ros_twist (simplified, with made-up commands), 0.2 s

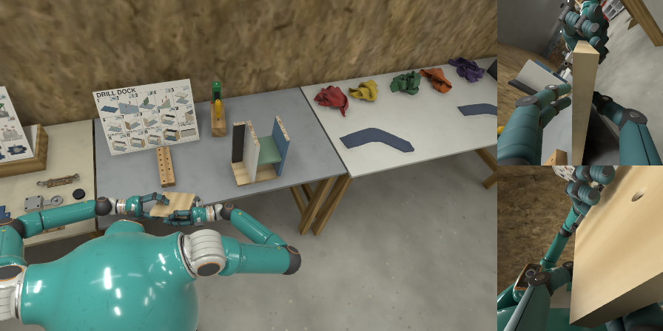R 254 -137 130, 9 100 0, -1 0 -100, 0, tips 0 3 139, 12 12 146, -12 -10 144. L 334 -133 88, -19 -98 -10, -57 19 -80, 26, tips 0 22 146, 12 -21 147, -12 -21 147. Base. Camera -320 -217 1235, 55 -21 -81, -27 -96 7

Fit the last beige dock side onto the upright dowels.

right_twist: {linear: {x: 0.000, y: 0.000, z: 0.000}, angular: {x: 0.00, y: 0.00, z: 0.00}}
right_gripper: {position: 0.000}
right_thumb: {thumb_x: 0.000, thumb_y: 0.000, thumb_z: 0.000}
right_index: {index_x: 0.000, index_y: 0.000, index_z: 0.000}
right_middle: {middle_x: 0.000, middle_y: 0.000, middle_z: 0.000}
left_twist: {linear: {x: 0.000, y: 0.000, z: 0.000}, angular: {x: 0.00, y: 0.00, z: 0.00}}
left_gripper: {position: 0.016}
left_thumb: {thumb_x: 0.000, thumb_y: -0.014, thumb_z: 0.000}
left_index: {index_x: 0.000, index_y: 0.015, index_z: 0.000}
left_middle: {middle_x: 0.000, middle_y: 0.016, middle_z: 0.000}
cmd_vel: {linear: {x: 0.000, y: 0.000}, angular: {z: 0.00}}
